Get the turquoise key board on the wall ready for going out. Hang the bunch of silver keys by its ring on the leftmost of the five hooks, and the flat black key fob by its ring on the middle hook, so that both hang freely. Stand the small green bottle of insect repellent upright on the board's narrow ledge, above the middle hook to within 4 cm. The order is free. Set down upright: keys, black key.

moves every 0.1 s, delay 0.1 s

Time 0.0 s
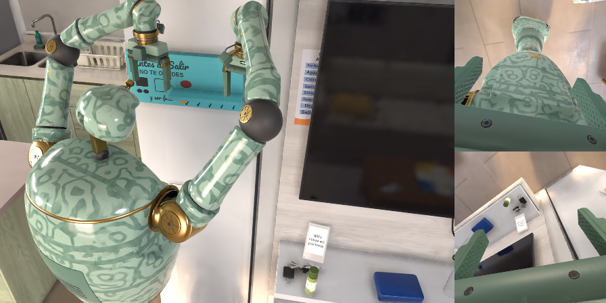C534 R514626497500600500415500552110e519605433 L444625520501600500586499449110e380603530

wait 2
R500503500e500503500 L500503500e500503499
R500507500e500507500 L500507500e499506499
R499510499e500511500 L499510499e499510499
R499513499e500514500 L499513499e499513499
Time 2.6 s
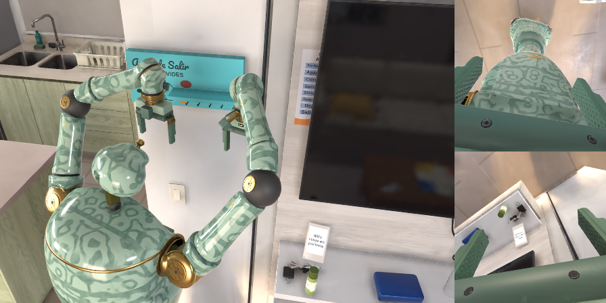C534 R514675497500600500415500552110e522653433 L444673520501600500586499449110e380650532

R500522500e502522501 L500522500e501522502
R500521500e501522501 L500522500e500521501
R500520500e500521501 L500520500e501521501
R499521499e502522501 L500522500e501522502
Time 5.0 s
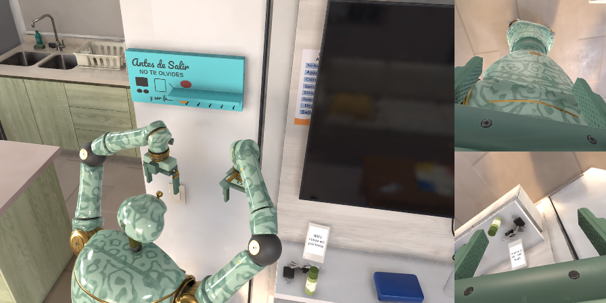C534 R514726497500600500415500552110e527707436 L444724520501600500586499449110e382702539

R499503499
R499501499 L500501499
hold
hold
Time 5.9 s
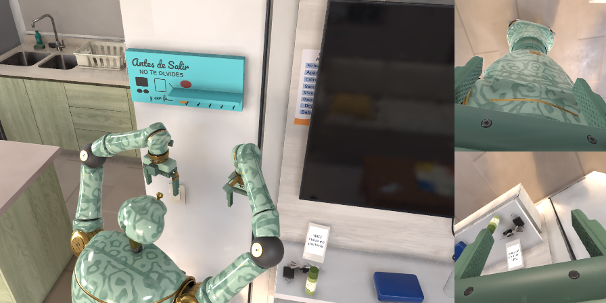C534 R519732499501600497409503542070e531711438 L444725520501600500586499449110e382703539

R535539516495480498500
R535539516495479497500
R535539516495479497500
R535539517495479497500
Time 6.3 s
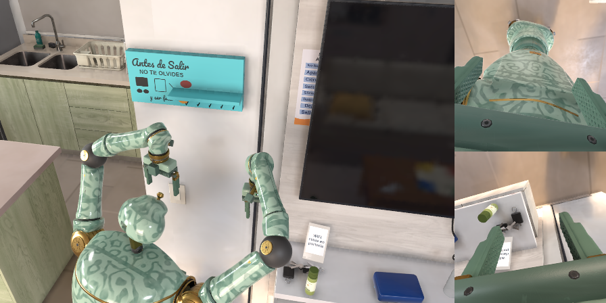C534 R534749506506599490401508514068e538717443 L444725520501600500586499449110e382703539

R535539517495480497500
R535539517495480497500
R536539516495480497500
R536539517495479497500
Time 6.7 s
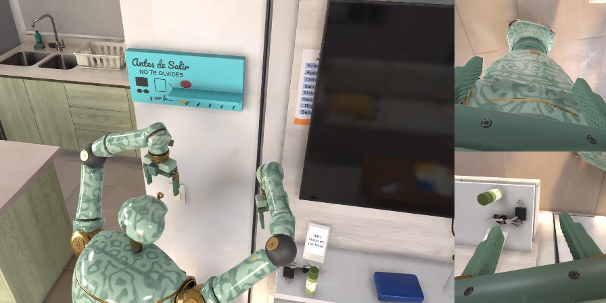C534 R548765513513598485402511484068e542724450 L444725520501600500586499449110e382703539

R536539517495479497500
R535538517495479497500
R535538518495479496500
R536539518496480496500
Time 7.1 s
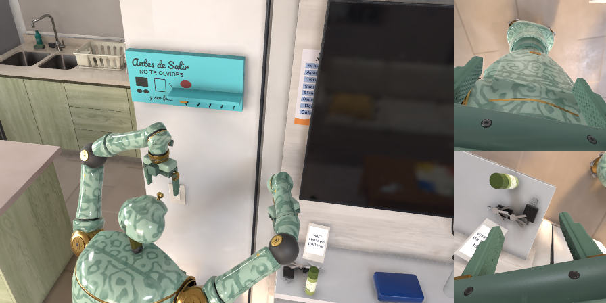C534 R563782520521596482412511454068e545731458 L444725520501600500586499449110e382703539

R536539518496480497500
R536539518495479497500
R535538518495479497500
R535539518496479497500
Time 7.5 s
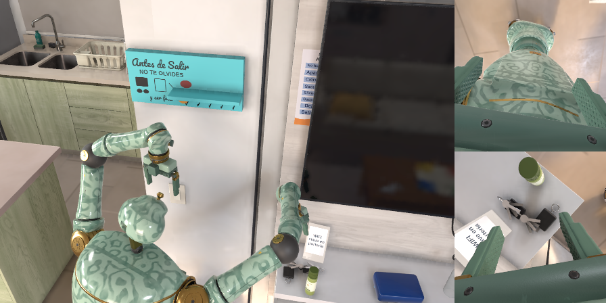C534 R578798527530594483430509429068e547741467 L444725520501600500586499449110e382703539

R534541517496479497500
R532543515496479496500
R528545512496479496500
R524547510495479497500
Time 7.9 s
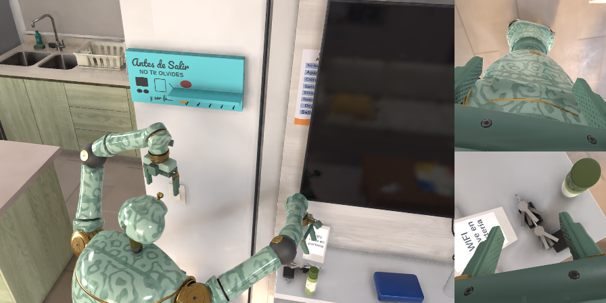C534 R592816533538592486454506411068e547754474 L444725520501600500586499449110e382703539

R520548508495480497500
R517547506496482497500
R513540503498487498500
R509530502
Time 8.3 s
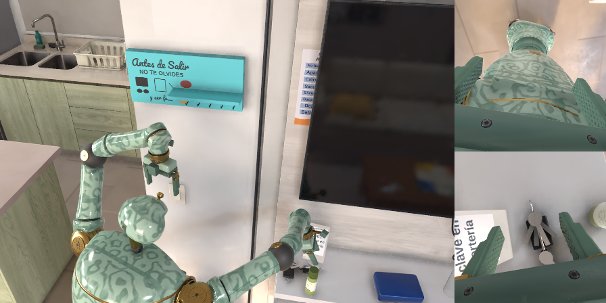C534 R600836536544589491480499402068e547767478 L444725520501600500586499449110e382703539

R504516501
R501505501
hold
hold
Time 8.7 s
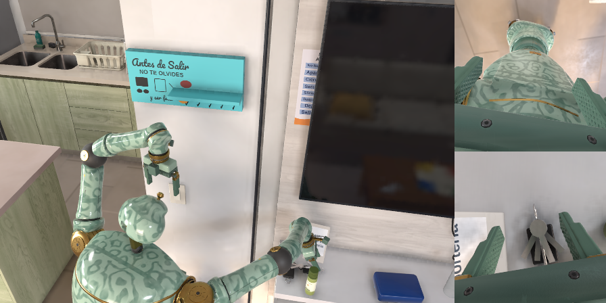C534 R601842536544589492483500401068e546770479 L444725520501600500586499449110e382703539

hold
hold
hold
R500498500
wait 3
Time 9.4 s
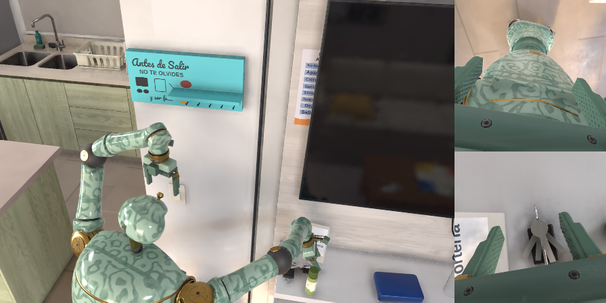C534 R602842537544589492483500401068e546770479 L444725520501600500586499449110e382703539

R495506495
R492513492
R494519493
R498521497
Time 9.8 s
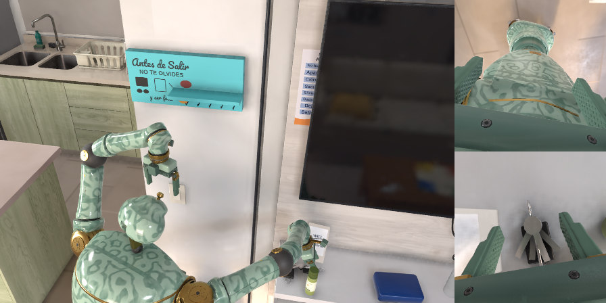C534 R600847534545589492483500401068e548771477 L444725520501600500586499449110e382703539

R500518500
R500512500
R500505499
hold
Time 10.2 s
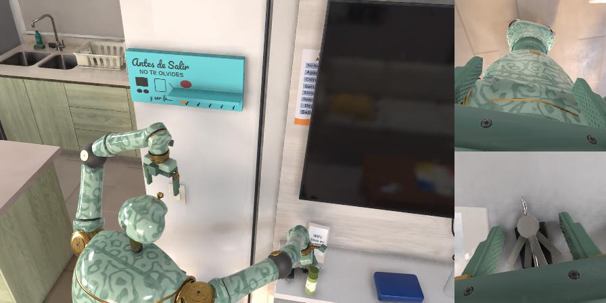C534 R600852534544589492483500401068e547775478 L444725520501600500586499449110e382703539

hold
hold
R501499500500500500486
hold
R501500500
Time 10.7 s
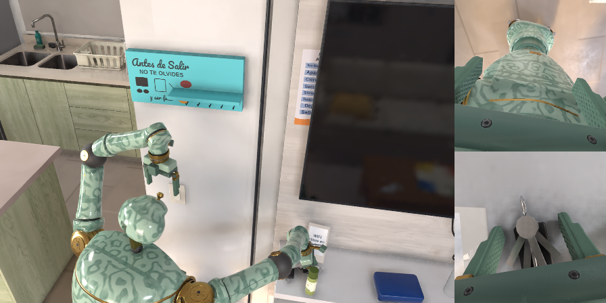C534 R600852534544589492483500402054e547775478 L444725520501600500586499449110e382703539

hold
hold
hold
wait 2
R500499499500500500474
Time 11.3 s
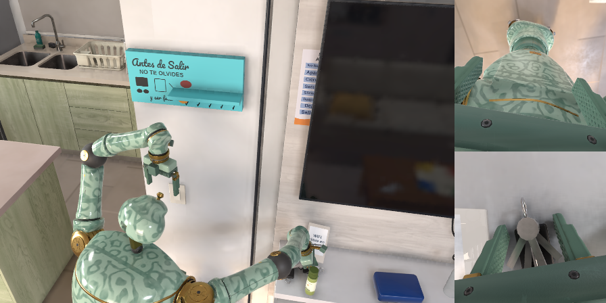C534 R600853534544589492483500401054e547775478 L444725520501600500586499449110e382703539

hold
hold
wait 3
R500484500501499499500
R500468501502498499500
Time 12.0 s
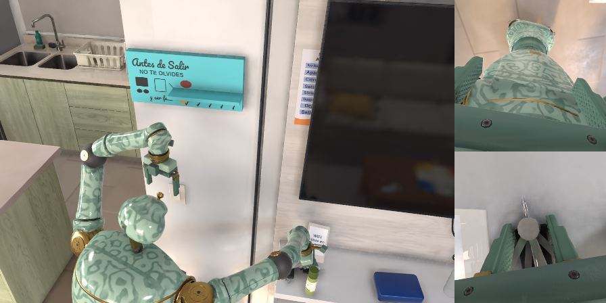C534 R600852534544589492483500401039e547774477 L444725520501600500586499449110e382703539

R500454502505494497500
R500449502509489496500
R500446503511486495500e514466460
R499445504512486495500e510469460
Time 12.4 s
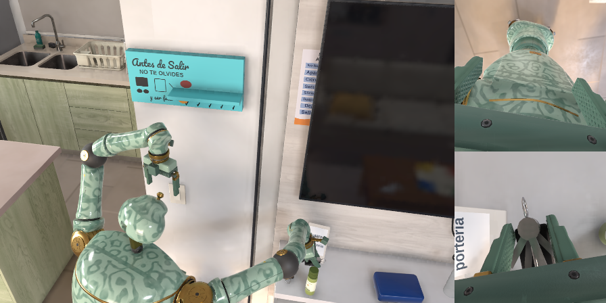C534 R601833535549587506494510401039e553760465 L444725520501600500586499449110e382703539

R495445505512486494500
R489446506511485494500
R481449507511485494500
R473452509512486495500
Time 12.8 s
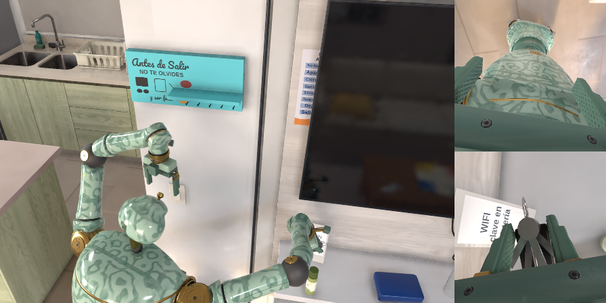C534 R598811538552580531517526405039e555751449 L444725520501600500586499449110e382703539

R465457510512486495500
R461461511511486495500
R459463511511485494500
R458463511511485494500e499495483
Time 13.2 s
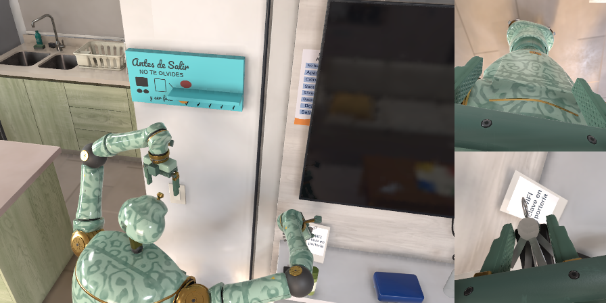C534 R583794542549569553538539416039e556749439 L444725520501600500586499449110e382703539

R457463511512485495500e499496485
R457463511512486495500e499497489
R457463511512486495500e499497492
R457463511511485494500e499497494
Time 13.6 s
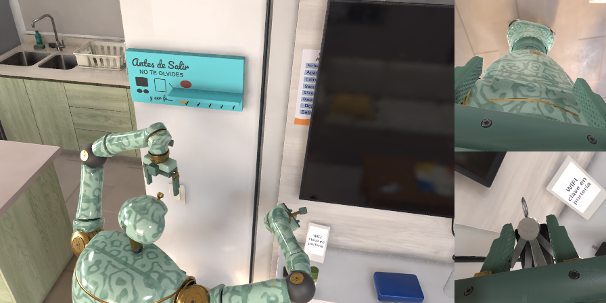C534 R565778546541554573557548433039e555747434 L444725520501600500586499449110e382703539

R456463510511485494500e499497496
R456463509512485494500e499498498
R456463509512485495500e498495500
R457463509512485495500
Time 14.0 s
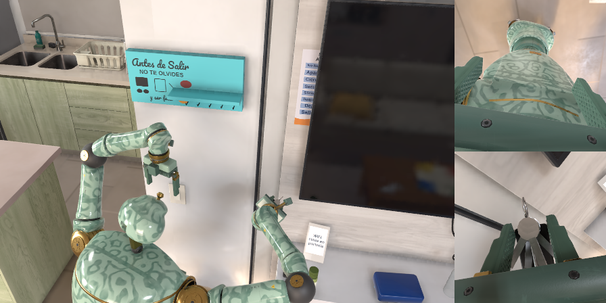C534 R547763551528538588573551455039e555746433 L444725520501600500586499449110e382703539

R456462509511486494500
R455462509512486494500
R455463509512485495500
R456463508512485495500e497492510
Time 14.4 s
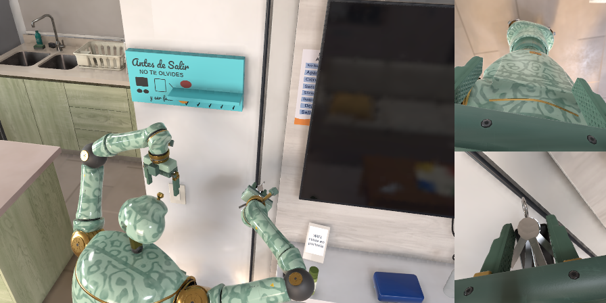C534 R529747555511521597584550480039e554744437 L444725520501600500586499449110e382703539

R456463507511485494500
R455462507512485494500
R455463507512485494500
R455463506512485495500e495493519
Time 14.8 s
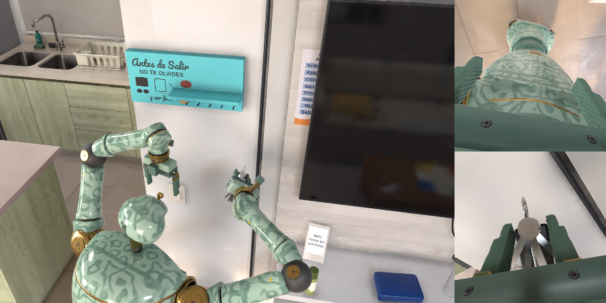C534 R510732558491505599589545506039e553740443 L444725520501600500586499449110e382703539

R456462506512486495500e494491520
R455463505512486494500
R455463505512485494500
R455464505512485494500e493502532
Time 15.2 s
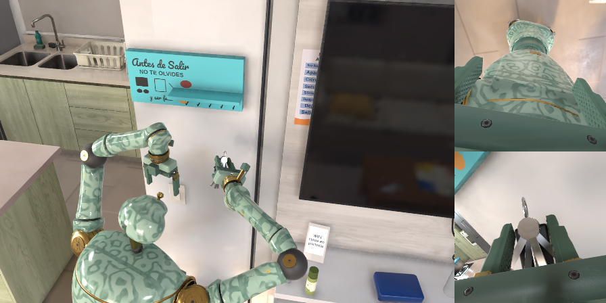C534 R492717561470490595589534532039e550737452 L444725520501600500586499449110e382703539

R456463505512486495500e491502534
R457462505512486495500e488500534
R459460505512485495500e484492530
R461459505512485494500
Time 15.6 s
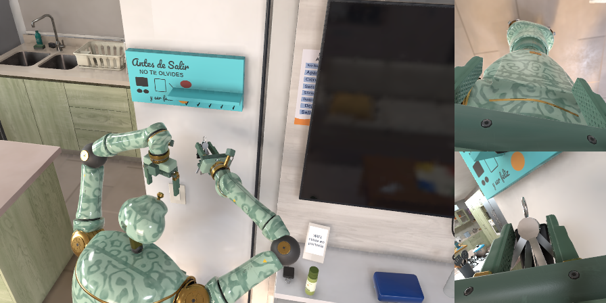C534 R474701563450478584582520554039e544735466 L444725520501600500586499449110e382703539

R466456506512486494500
R471456507511486495500
R478460507509489496500
R484467506506493497500
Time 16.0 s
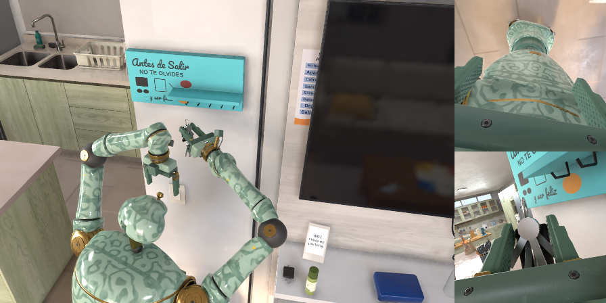C534 R460684566432470567569504572039e532722471 L444725520501600500586499449110e382703539

R492481503503497499500
hold
R501499499
hold
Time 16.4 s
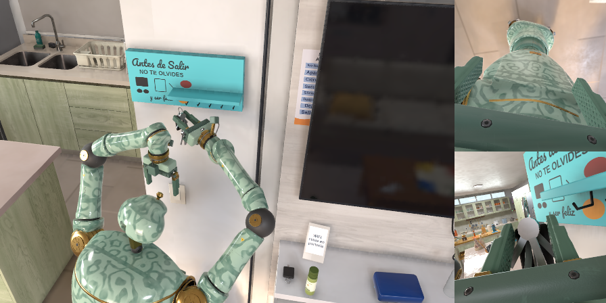C534 R457677568429469563566500575039e528719472 L444725520501600500586499449110e382703539

R499500501
R501502509
R503504518501500500500
R505505524e492508519
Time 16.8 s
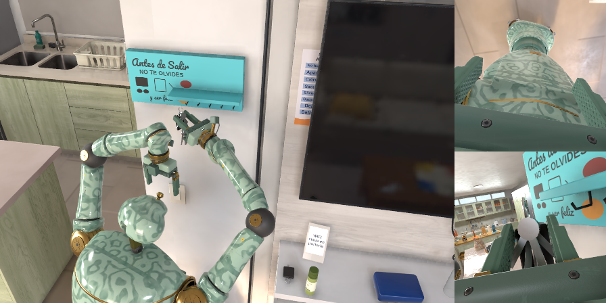C534 R458678570429469563566500575039e526719475 L444725520501600500586499449110e382703539

R505505525e491509520
R504504521e491507517
R503503515501500500500e492504512
R501502508e495502507
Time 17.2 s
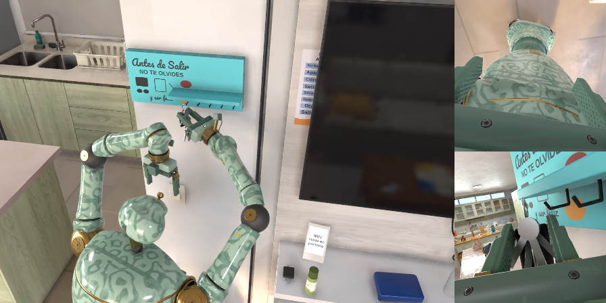C534 R459680580429469562566499575039e522722482 L444725520501600500586499449110e382703539

Re499501503
hold
hold
hold
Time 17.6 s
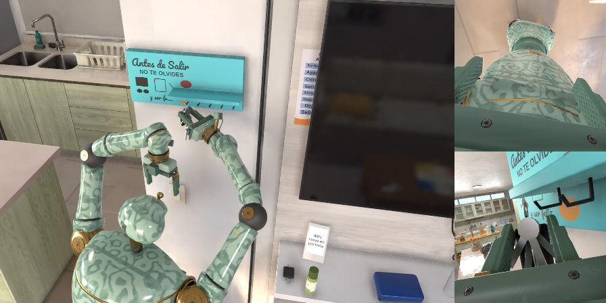C534 R460680581429468562566499575039e522722483 L444725520501600500586499449110e382703539

hold
R500499500
R500499502
R500499504
R500499505
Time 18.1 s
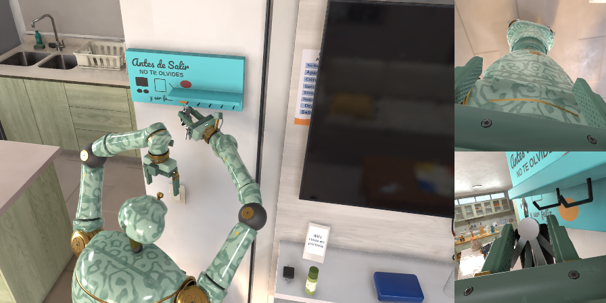C534 R460680582428468562566499575039e521722483 L444725520501600500586499449110e382703539

R501499505
R500499505
R500499505
R500500505
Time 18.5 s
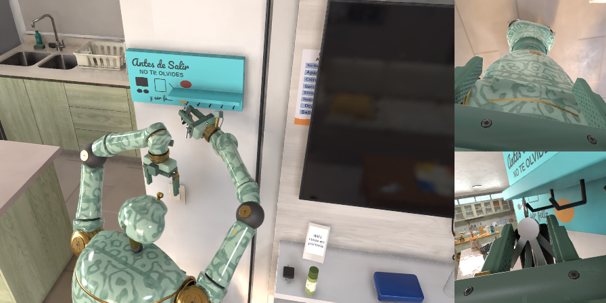C534 R460680584428468562566499575039e519722485 L444725520501600500586499449110e382703539

R501501505
R501501505
R501501505
R501502505
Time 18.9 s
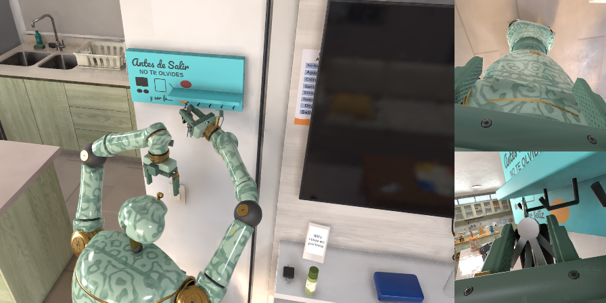C534 R461681587428468562566499575039e518723487 L444725520501600500586499449110e382703539

R500502504
R501502504
R500502503
R500504502
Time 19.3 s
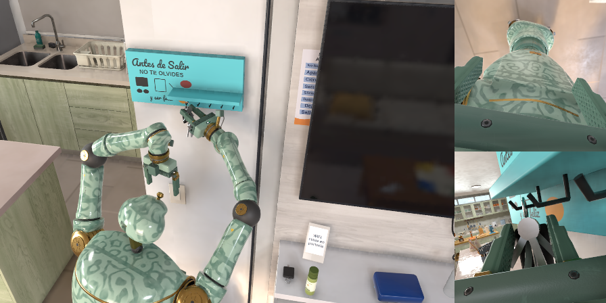C534 R461682589429468562566499575039e517724488 L444725520501600500586499449110e382703539

R500504501
R500504500
R500499499
hold
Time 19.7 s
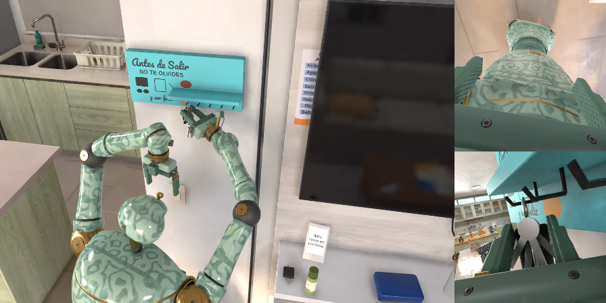C534 R461683589429468562566499575039e517725489 L444725520501600500586499449110e382703539

hold
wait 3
R499499500500500500525
R499500500
hold
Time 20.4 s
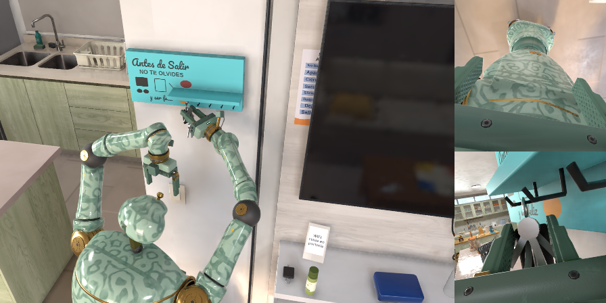C534 R461683589429468562566499575063e517724489 L444725520501600500586499449110e382703539

hold
hold
hold
R511499487500500500508
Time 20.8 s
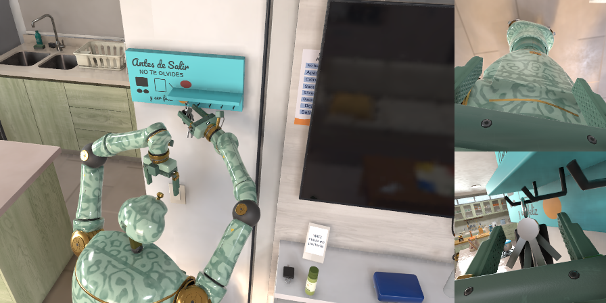C534 R461683589429468562566499575064e517725489 L444725520501600500586499449110e382703539

R522500474
R525506460498498501500
R519514453494497503500
R514524454486497507500
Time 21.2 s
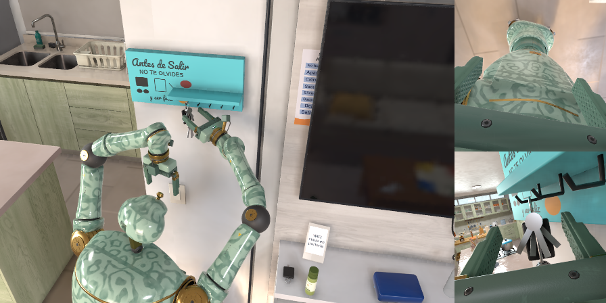C534 R469685578428468562565501576072e531725476 L444725520501600500586499449110e382703539

R513533460479498511500
R518538472477501513500
R524540482476504514500
R527540489477505515500
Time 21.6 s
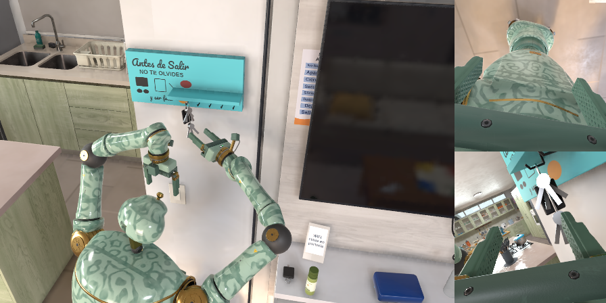C534 R476698563433475570562533571072e543728459 L444725520501600500586499449110e382703539

R528539491478506515500
R528539493478507515500
R528538492479508516500
R527538492479509516500
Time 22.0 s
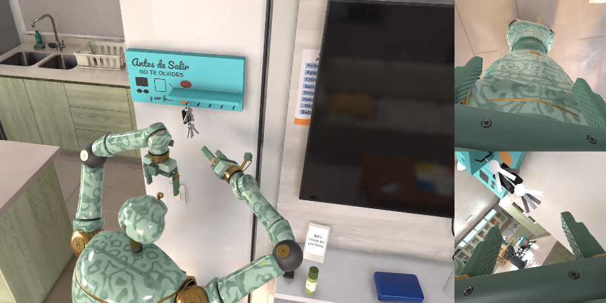C534 R488714559445486582557566549072e549734448 L444725520501600500586499449110e382703539

R528538492480509516500
R527537492480509517500e507510478
R527538491481510517500e506511480
R527538491481511517500
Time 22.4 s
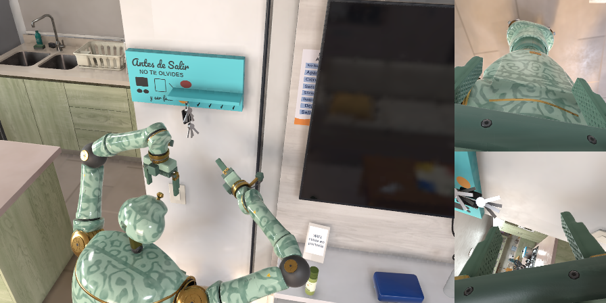C534 R500730556458500591542589520072e552739439 L444725520501600500586499449110e382703539

R527538491481511517500
R527538492481511517500
R527537491482512517500
R527537491483513517500e502508487
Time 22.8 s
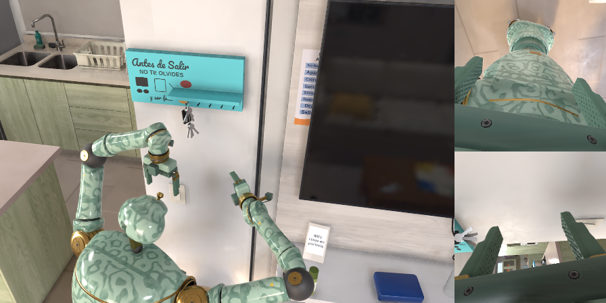C534 R512746552471516594519598489072e554745432 L444725520501600500586499449110e382703539

R527537490483513517500
R526536490483513516500
R526536490482514516500
R526536490482515516500
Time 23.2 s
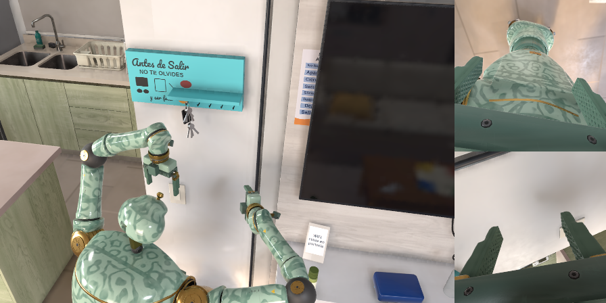C534 R523762548483533593491593465072e555748428 L444725520501600500586499449110e382703539

R526536490483515517500
R525536489484515516500e500502497
R525535489483515515500
R525535489483516515500
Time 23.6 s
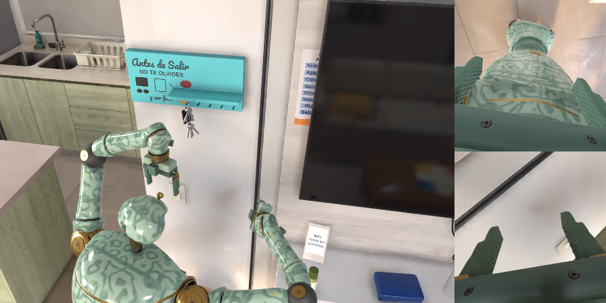C534 R534777544492553585461577449072e555750427 L444725520501600500586499449110e382703539

R524535489483517514500
R524535488483517514500
R523534488483517513500
R523533488483518512500
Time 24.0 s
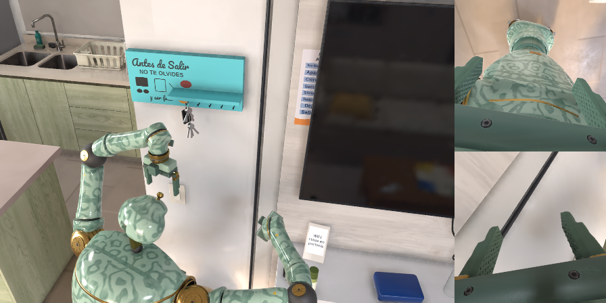C534 R544792539498571570434552446072e556751429 L444725520501600500586499449110e382703539

R522533488483518512500e500496513
R522534489483518511500e500496516
R521533489483519510500e501501519
R520533489482519510500e502506521
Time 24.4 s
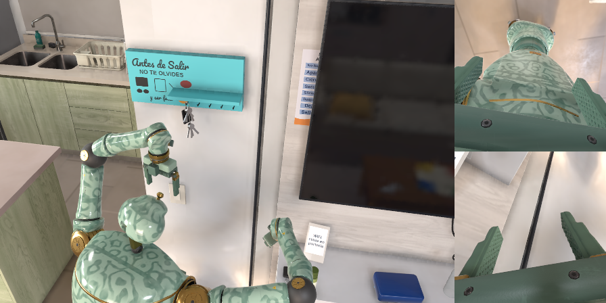C534 R553806534501586551415527456072e556750435 L444725520501600500586499449110e382703539

R519533490482519509500e500502524
R517534492482519508500e499501529
R516534493482519506500e499507531
R513535493482520505500e499512533
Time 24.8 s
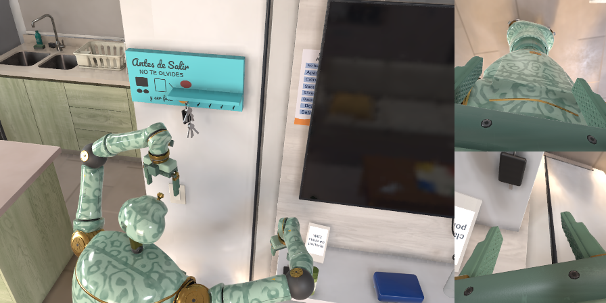C534 R561820530500596527403506477072e556752446 L444725520501600500586499449110e382703539

R512536494482520505500
R511535496482521504500
R510535497483520502500
R508532498487515500500
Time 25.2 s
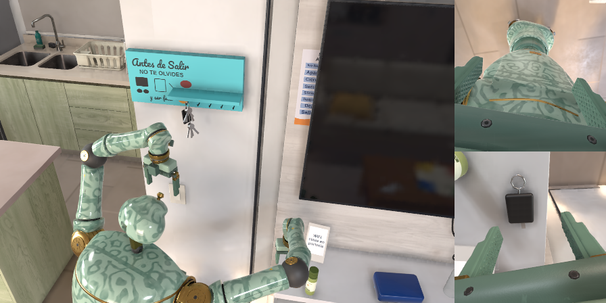C534 R566835528498600501400498506072e554758462 L444725520501600500586499449110e382703539

R508528499491509499500e494521522
R505517498495504499500e497515511
R502506499e499507503
hold
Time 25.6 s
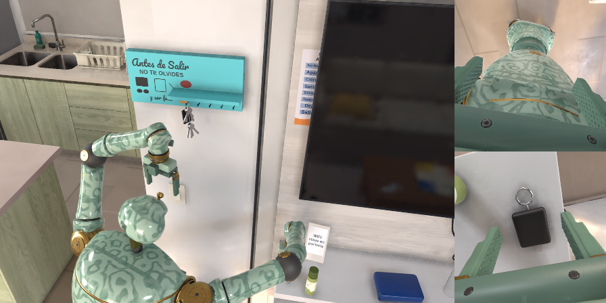C534 R569845528497599489402499518072e552764468 L444725520501600500586499449110e382703539

hold
R500510500
R500520501
R500521501
